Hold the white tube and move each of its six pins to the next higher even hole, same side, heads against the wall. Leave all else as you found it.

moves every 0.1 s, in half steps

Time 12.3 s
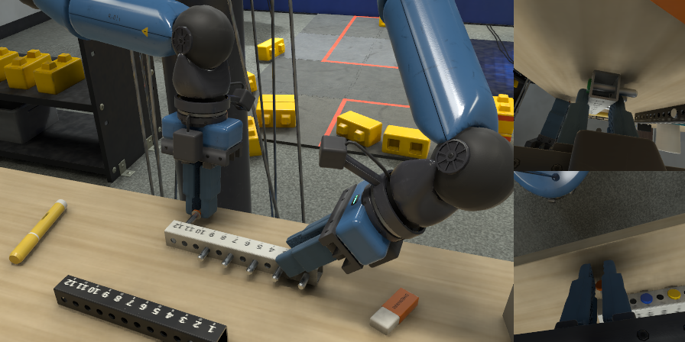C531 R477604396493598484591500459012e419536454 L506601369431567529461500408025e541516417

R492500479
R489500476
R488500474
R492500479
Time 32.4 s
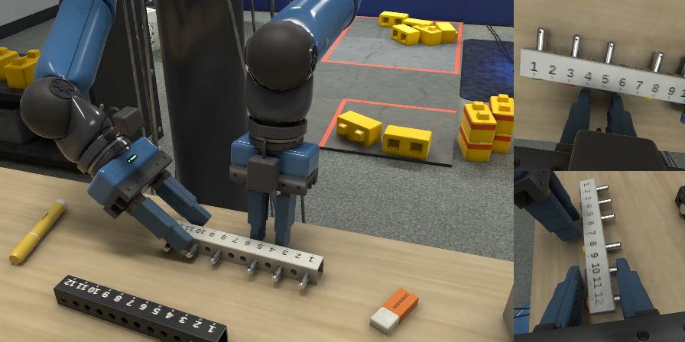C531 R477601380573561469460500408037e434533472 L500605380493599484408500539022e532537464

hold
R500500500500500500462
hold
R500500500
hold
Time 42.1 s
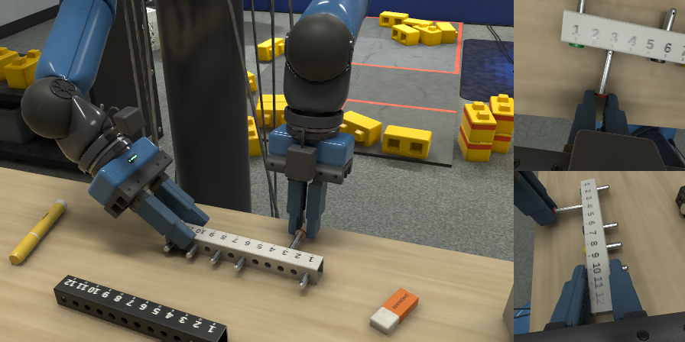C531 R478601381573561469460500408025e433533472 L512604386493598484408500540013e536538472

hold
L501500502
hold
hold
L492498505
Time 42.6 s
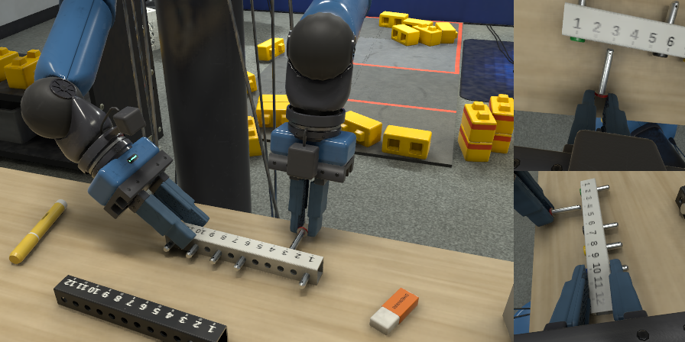C531 R478601380573561469460500408025e433533472 L512605386493598484408500540013e536538473

L482498509
L482500509
L486500504
L492500498
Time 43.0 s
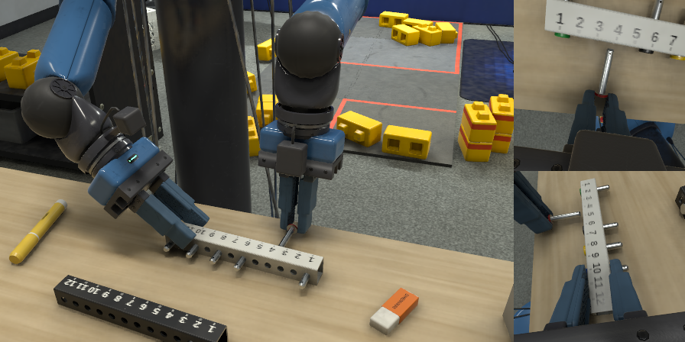C531 R478601380573561469460500408025e433533472 L509605388493598484408500540013e536538473

L496500493
L496498490
L496498490
L497500495
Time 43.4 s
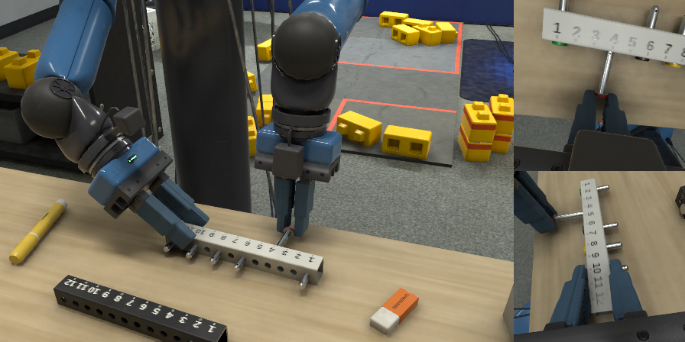C531 R478601380573561469460500408025e433533472 L508604386493598484408500540013e535538471

hold
hold
L495500489
L489500479
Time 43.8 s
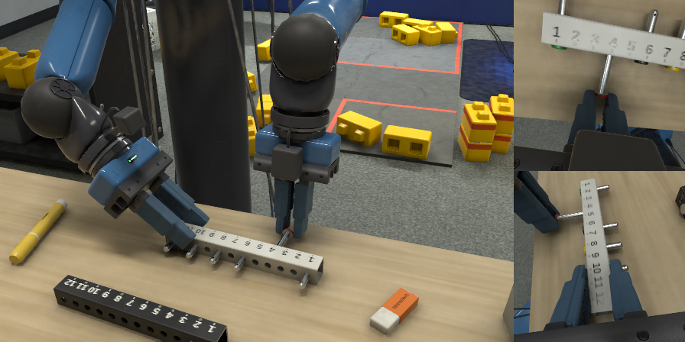C531 R478601380573561469460500408025e433533472 L507605385493598484408500540013e535538470

L488500477
L490500480
L489500476
L488500474
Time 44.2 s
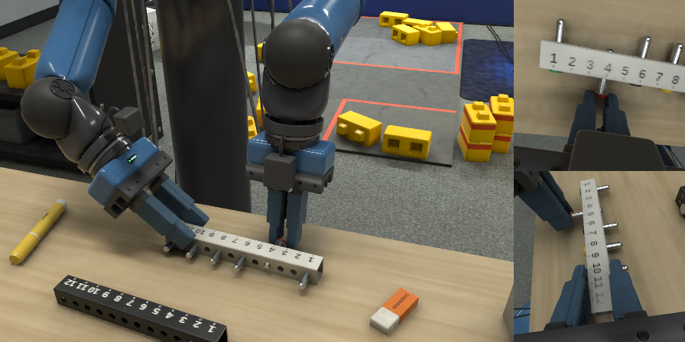C531 R478601380573561469460500408025e433533472 L505605380493598484408500540013e533537465

L490500478
L494500487
hold
L499500498
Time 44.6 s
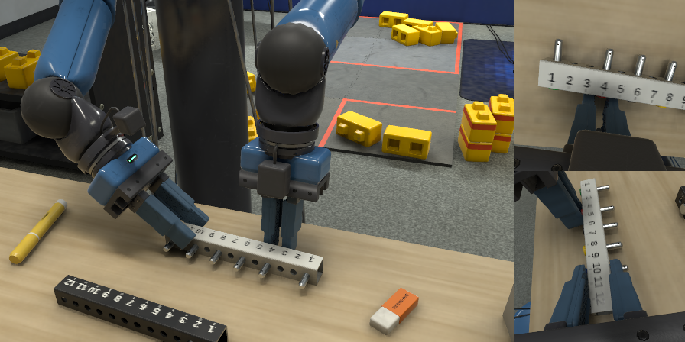C531 R478601380573561469460500408025e433533472 L503605377493598484408500540013e532537462

hold
hold
L500500500500500500510
hold
hold
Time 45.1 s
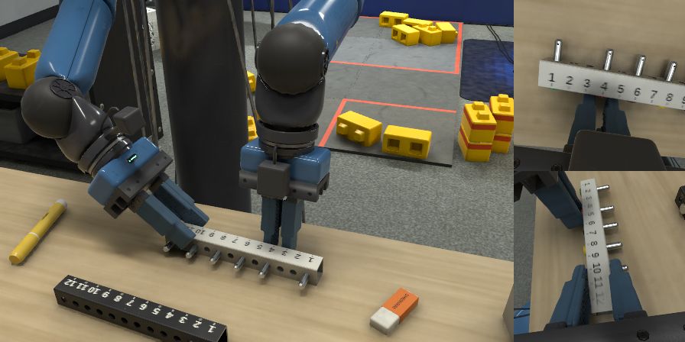C531 R478601380572561468460500408025e433533472 L503605377493598484408500540014e532537461

hold
hold
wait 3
L502498506
L506498510
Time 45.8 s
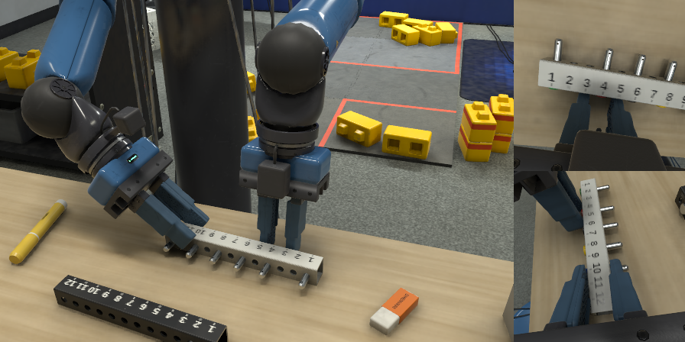C531 R478601380573561468460500408025e433533472 L503604377493598484408500540023e532537462

L514500510
L521500503
L537500491
L549500480
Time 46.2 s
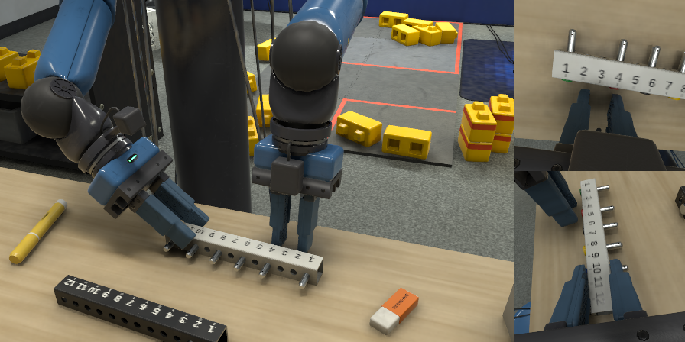C531 R478601380573561468460500408025e433533472 L507605378493598484408500540023e533537463

L541500479
L527498483500498500500
L512498490
hold
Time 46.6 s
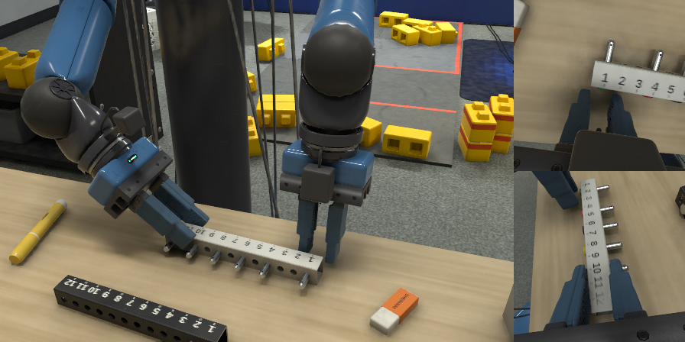C531 R478601380573561469460500408025e434533472 L515604374493598484408500539023e534537461

hold
L498500494
L498500489
L496500490
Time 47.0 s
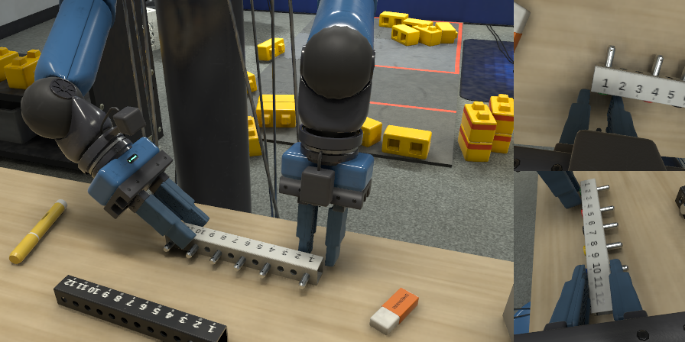C531 R478601380573561469460500408025e433533472 L515605372493598484408500539023e534536460

L496498493
L498498497
hold
L500500500500502500477
hold
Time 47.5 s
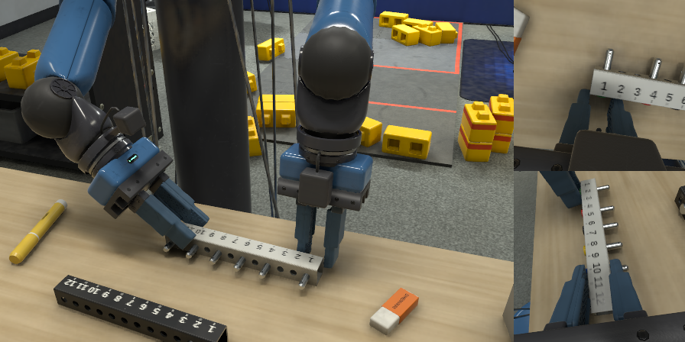C531 R478601380572561468460500408025e433533472 L514605372493598484408500540023e533536459

hold
hold
hold
hold
L504500510
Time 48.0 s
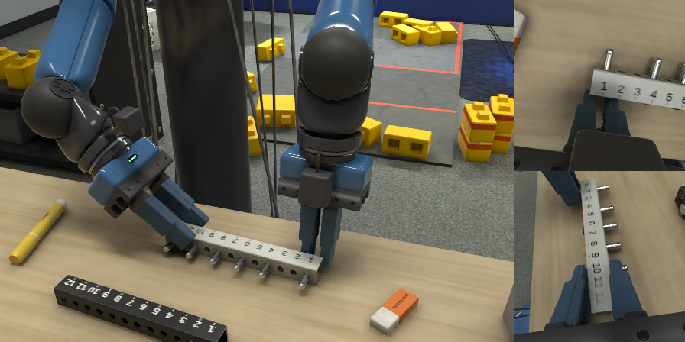C531 R478601380572561468460500408025e433533472 L514605372493598484408500540013e533536459

L510500522
L514500534
L517500541
L518500539
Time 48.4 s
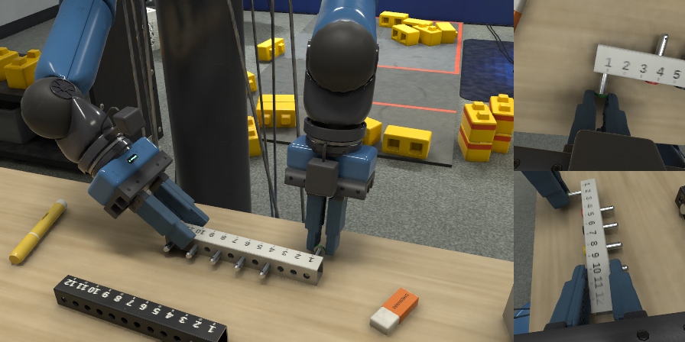C531 R478601380573561468460500408025e433533472 L517605378493598484408500540013e535537466

L514500529
L508500521
L506500513
L503498505
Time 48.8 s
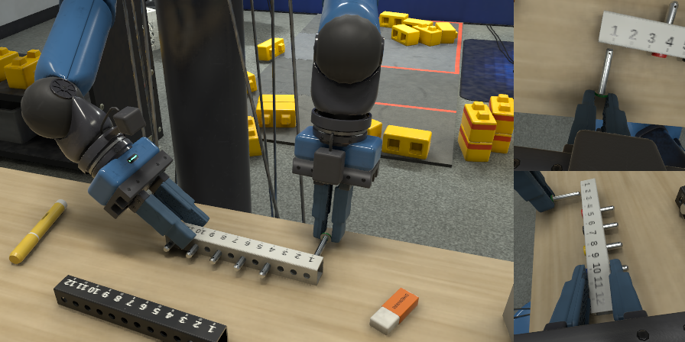C531 R478601380573561469460500408025e433533472 L519605383493598484408500540013e536538471

hold
hold
L490500504
L481500507
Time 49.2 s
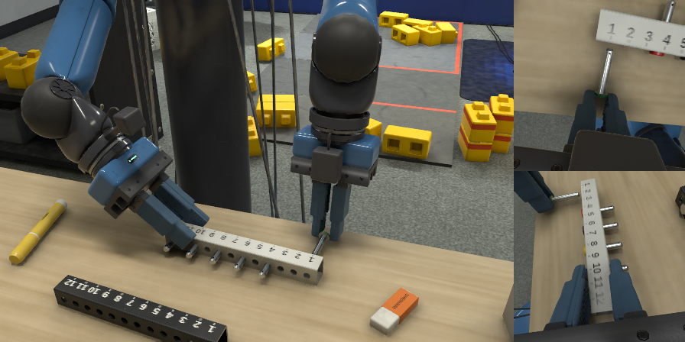C531 R478601380573561469460500408025e433533472 L518604384493599484408500540013e536538471

L481500507
L486500504
L493498500
L497498495
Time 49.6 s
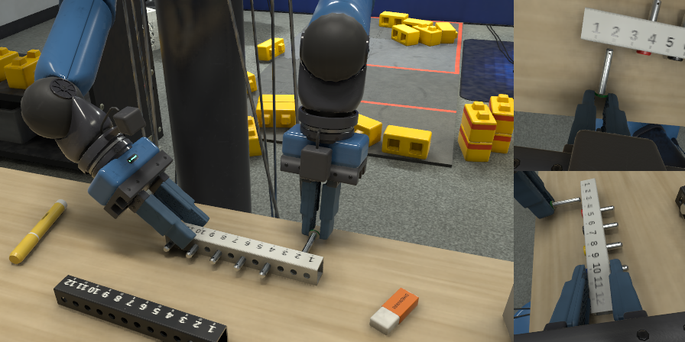C531 R478601380573561469460500408025e433533472 L516604385493598484408500540013e536538472

L496500490
L495500489
hold
hold
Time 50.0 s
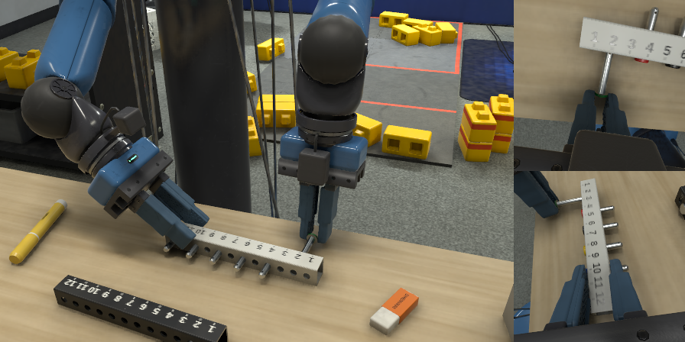C531 R478601380573561468460500408025e433533472 L515604383493599484408500540013e535538470

hold
L495500489
L489500479
L488500477
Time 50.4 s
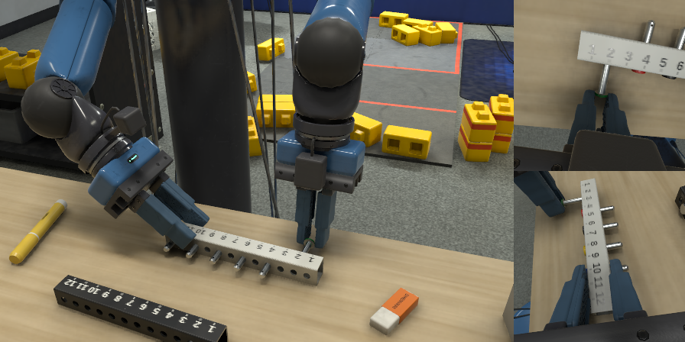C531 R478601380572561468460500408025e433533472 L514605381493598484408500540013e535537467

L490500480
L490500478
L488500474
L490500478
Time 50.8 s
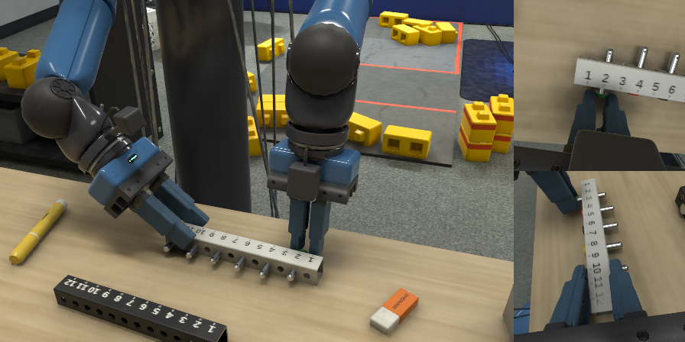C531 R478601380572561468460500408025e433533472 L511605375493599484408500540013e533537462

L494500487
L497500495
L499500498
hold
hold
L500500500500500500510
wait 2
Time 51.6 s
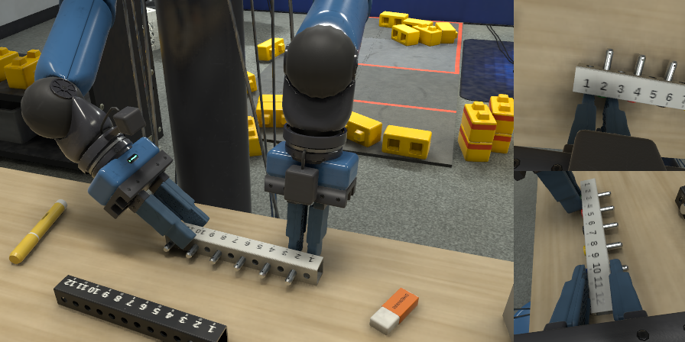C531 R478601380573561468460500408025e433533472 L511605374493598484408500540013e533536460

hold
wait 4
R500500500501500502513
hold
hold
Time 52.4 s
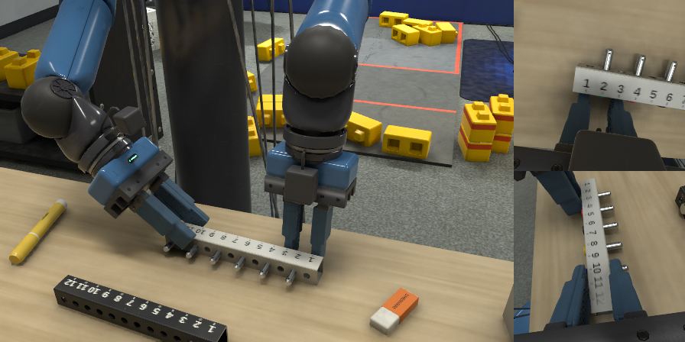C531 R478601380572561469460500408025e433533472 L511605374493599484408500540023e533536460

hold
hold
hold
hold
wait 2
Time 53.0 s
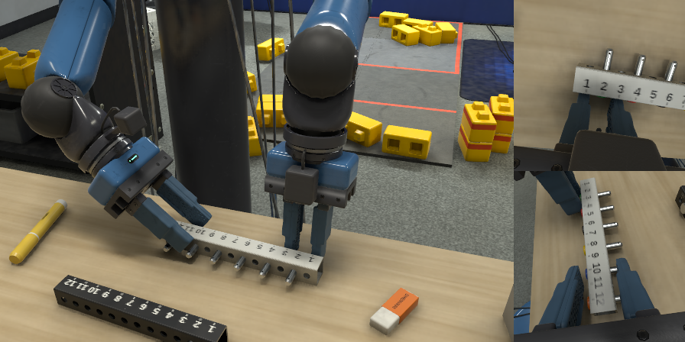C531 R478601380572562469460500408038e433533472 L511605374493598484408500540023e533536460

R500488500 L503496508
R498474501 L508490516
R495454503 L510472522
R490442506500500500532 L512452526500500500540
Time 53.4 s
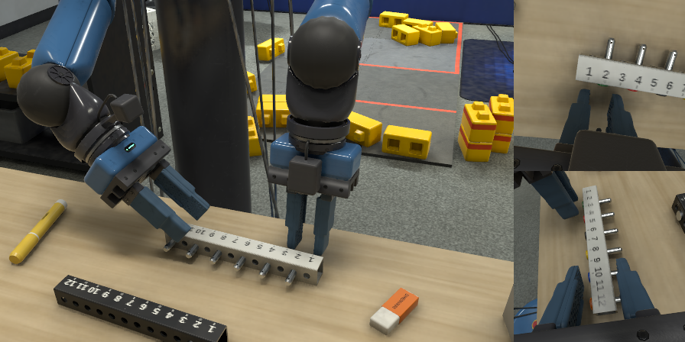C531 R477595381572562469460500408038e434532474 L512602376493598484408500540023e534537464

R490456504 L513432527500500500540
R497482502 L510426527500500500540
R500496500499500498500 L506452517500500500540
L502484503500500500540
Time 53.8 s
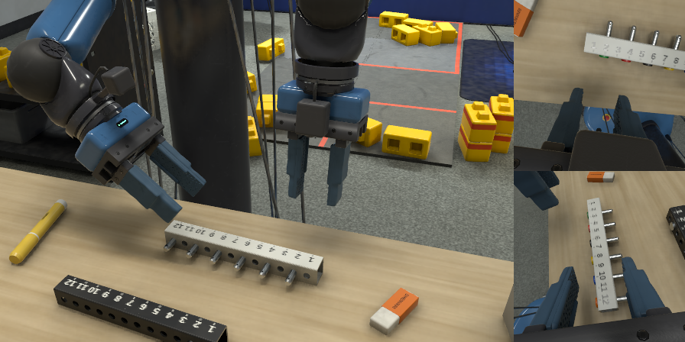C531 R476589381572562469460500408049e435531477 L514589381493598483408500540037e535538469

hold
hold
hold
hold
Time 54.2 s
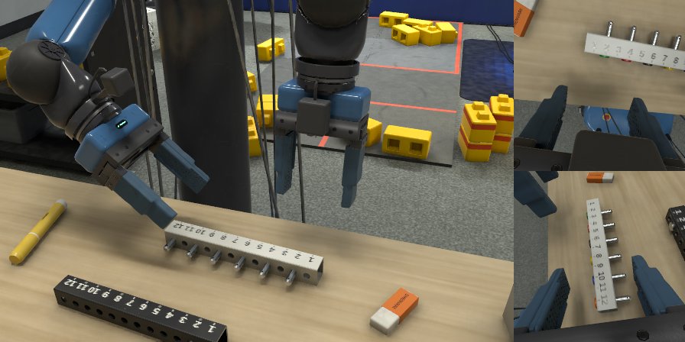C531 R476589381572561469460500408070e435531477 L514588381493598484408500540070e535538469

hold
hold
hold
hold
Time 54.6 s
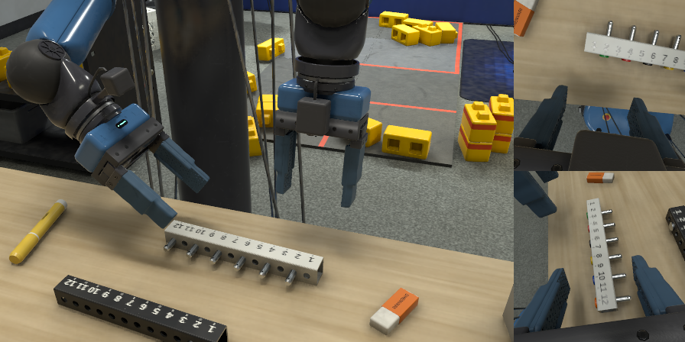C531 R476589381572561469460500408070e435531477 L514588381493598484408500540070e535538469

hold
hold
hold
hold
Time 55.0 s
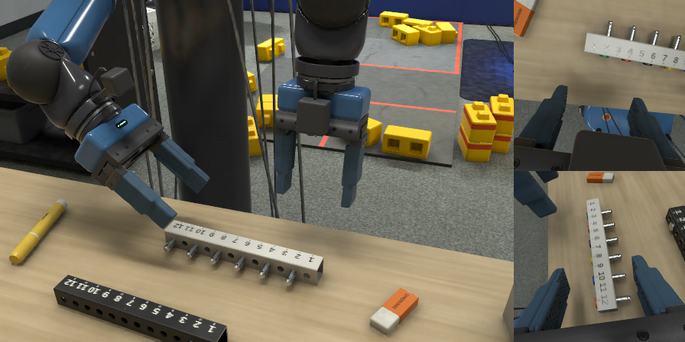C531 R476589381572561469460500408070e435531477 L514588381493598484408500540070e535538469

done
